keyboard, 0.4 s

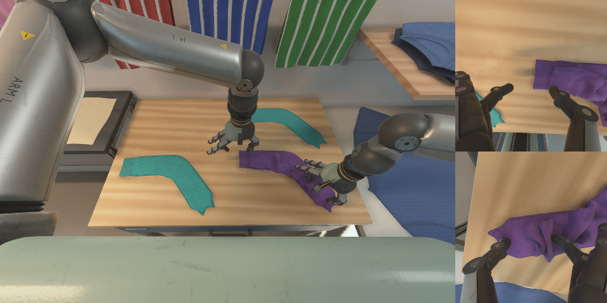R 318 567 208, -2 100 5, -49 -6 87, 69, tips 0 -44 145, 23 102 129, 0 42 147, -23 102 130. L 36 514 339, 0 100 0, 100 0 -2, 60, tips 0 40 145, 23 -100 131, 0 -38 146, -23 -100 131. Base. Head 0 57. Camera 1389, 0 84 54, 100 0 0

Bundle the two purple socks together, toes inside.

R> f3
